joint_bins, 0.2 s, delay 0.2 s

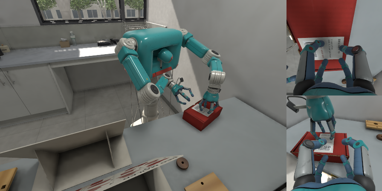R joints 57 20 -97 121 -18 -111 -120, 389 -46 131, 94 4 -33, -21 -70 -68, 54, tips 0 -34 123, 34 0 123, 0 34 123, -33 0 123. L joints 72 12 -65 65 -114 85 106, 508 -5 98, 7 -5 -100, 74 67 2, 47, tips 0 26 123, 42 0 126, 0 -34 125, -26 0 123. Torso joints 496. Base. Camera 709 -718 630, -62 54 -57, 66 75 0

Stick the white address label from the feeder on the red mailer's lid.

120 137 134 137 120 130 118 142 128 128 128 128 128 128 128 128 128 128 128 128 122 133 125 151 124 132 144 81 128 128 128 127 128 128 128 128 128 128 128 128 128 128 128 128
